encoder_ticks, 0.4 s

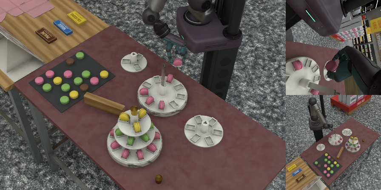R joints -14 18 14 128 -138 -63 -3, 224 234 202, 4 46 -89, -99 14 2, 23, tips 15 20 124, 15 72 125, 7 45 62, -10 42 56, -22 42 51. Torso joints 752. Base. Camera 665 1454 1439, -15 -64 -75, -98 22 1
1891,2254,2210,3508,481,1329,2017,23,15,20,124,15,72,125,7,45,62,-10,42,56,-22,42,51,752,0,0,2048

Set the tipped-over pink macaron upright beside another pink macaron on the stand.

1906,2457,2247,3471,424,1396,1777,7,16,33,122,16,60,123,7,45,62,-11,42,57,-22,42,51,753,0,0,2048
